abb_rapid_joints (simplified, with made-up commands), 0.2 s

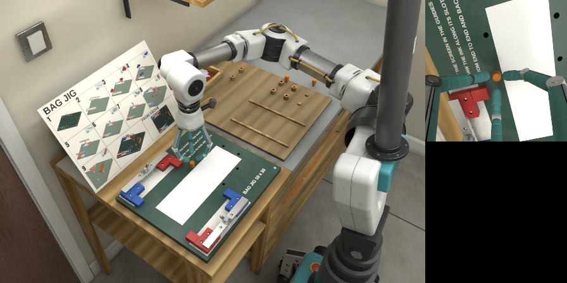R joints 105 18 -83 89 -87 98 120, 543 53 65, 0 0 -100, -65 76 0, 24, tips 0 -18 199, 16 9 199, -16 10 199. Torso joints 195. Base. Camera 56 705 1004, 36 -57 -73, -85 -53 -1
MoveAbsJ [105.2,17.9,-82.9,88.7,-87.4,98.0,120.4], v10, fine, tool0;
g_MoveTo 23.8;
Set_thumb [0.0,-18.1,199.0];
Set_index [15.6,8.9,199.2];
Set_middle [-15.9,10.0,198.6];
Set_torso [195.2];
Set_base [0.0,0.0,0.0];

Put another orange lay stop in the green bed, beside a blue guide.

MoveAbsJ [106.6,23.8,-81.2,94.1,-85.2,100.2,120.3], v200, fine, tool0;
g_MoveTo 25.7;
Set_thumb [0.0,-18.4,199.0];
Set_index [16.1,9.4,199.1];
Set_middle [-16.6,9.8,199.3];
Set_base [0.0,0.1,0.0];
